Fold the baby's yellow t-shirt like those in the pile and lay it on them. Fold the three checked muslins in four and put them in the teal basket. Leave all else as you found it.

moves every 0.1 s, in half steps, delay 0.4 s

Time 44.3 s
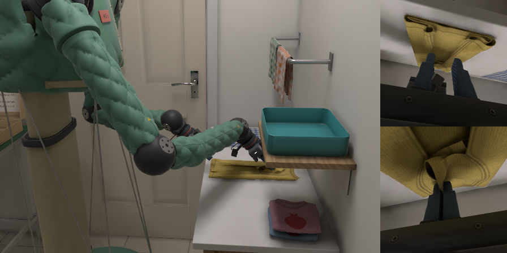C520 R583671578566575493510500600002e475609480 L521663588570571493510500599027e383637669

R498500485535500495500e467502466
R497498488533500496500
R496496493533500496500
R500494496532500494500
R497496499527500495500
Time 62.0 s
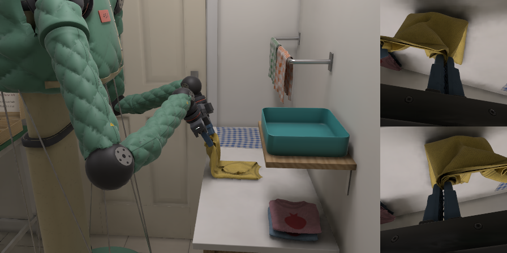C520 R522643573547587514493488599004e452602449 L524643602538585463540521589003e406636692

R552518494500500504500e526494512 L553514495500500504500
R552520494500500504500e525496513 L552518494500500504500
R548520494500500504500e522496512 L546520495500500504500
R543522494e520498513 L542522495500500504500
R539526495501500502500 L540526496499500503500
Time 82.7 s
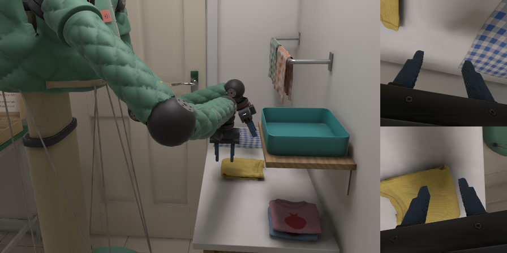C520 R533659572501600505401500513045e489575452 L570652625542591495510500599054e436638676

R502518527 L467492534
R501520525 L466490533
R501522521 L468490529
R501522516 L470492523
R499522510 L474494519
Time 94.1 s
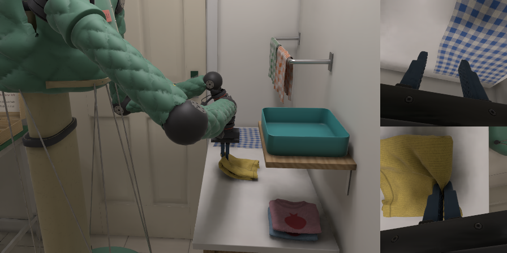C520 R535664587500600500400500510004e497582469 L548648646542591495510500599049e413636693

R499434494500508504500
R497446492502514503500
R496460490502522503500
R494470487500530504500
R494472483500534504500
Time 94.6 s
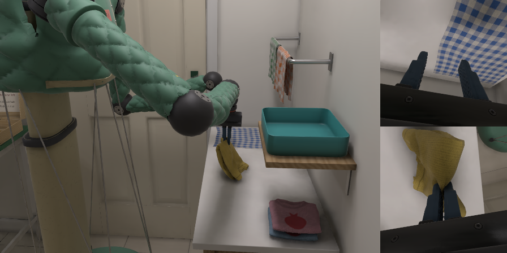C520 R536646586498600500401498514004e501575467 L549648646542591495510500599049e413635693

R492476479502536503500
R491480475502538503500
R490484473503538505500
R489486471503538505500e479502473
R489490471503536505500
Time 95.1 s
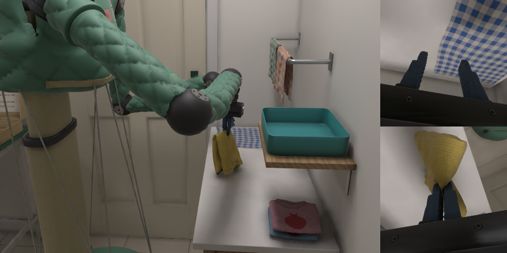C520 R536636583494600502407494535004e499573463 L548648645542591495510500599049e413635693

R491492475506536506500
R491494475510536508500
R489494474511534507500
R488496470513536506500
R489496471513536506500
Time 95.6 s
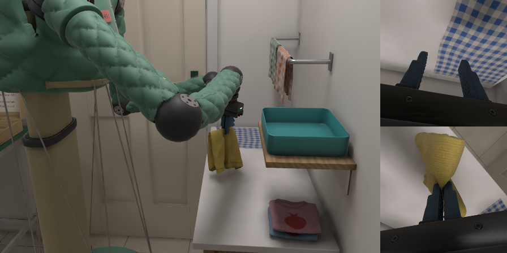C520 R533632576492599507424489564004e492574455 L548648645542591495510500599049e413636693

R490496469511536507500
R492496472510532505500
R494496483508520505500
hold
hold
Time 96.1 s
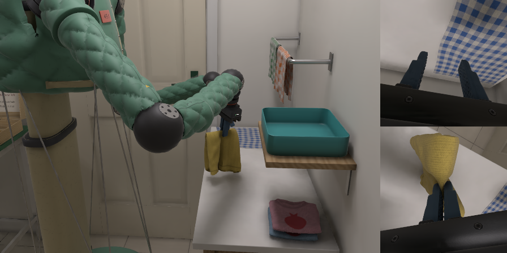C520 R531632569490597520450478584004e481577445 L548648645542591495510500599049e413636693

hold
L498498501
hold
R496498498
hold
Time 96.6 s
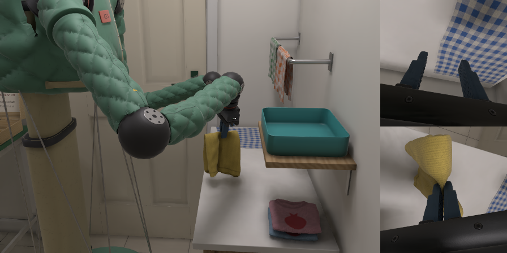C520 R531631565490596527463472589004e474578441 L548648645542591496510500599049e414636693

R497498499500502500500
hold
hold
hold
hold
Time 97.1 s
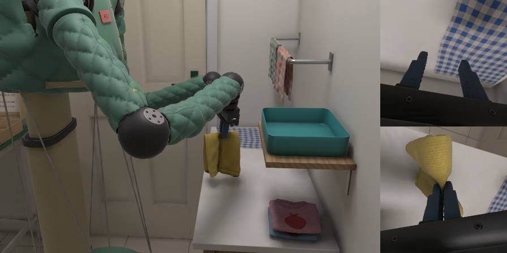C520 R530631565490596527463472589004e474578440 L548648645542591495510500599049e414636693

hold
hold
hold
hold
hold
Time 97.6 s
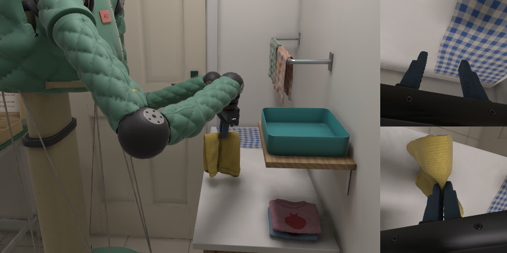C520 R530631565491596527464472589004e474578440 L549648645542591495510500599049e414636693

hold
hold
hold
hold
hold
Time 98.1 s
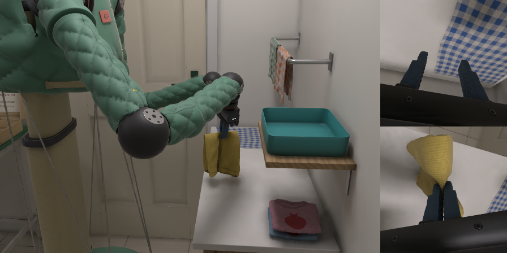C520 R530631565491596527464472589004e474578440 L548648645542591495510500599049e414636693

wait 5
R496496486504514502500
R493496474510528505500
R492496465518530506500
R492494468525526503500
R492496465530522503500
R493498466533518503500
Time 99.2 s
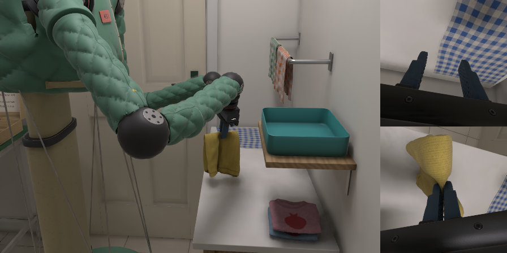C520 R530631564491596528467471590004e473578439 L549648645542591495510500599049e414636693

R494498464534516502500
R494498464534516502500
R496500463534518502500
R496500463534518502500e434488470
R496498463533518501500e437488473
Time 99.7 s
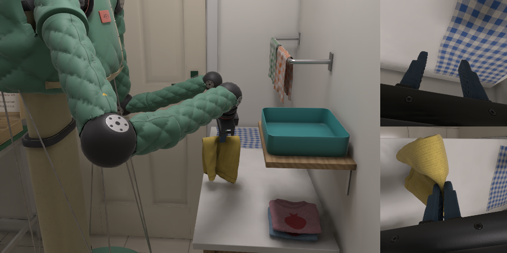C520 R529631554495587550489450586004e455577427 L548648645542591495510500599049e414636693

R496498463535516500500e438494480
R494500464535512500500
R496498463537510499500
R497498462537506496500
R499500461537504496500
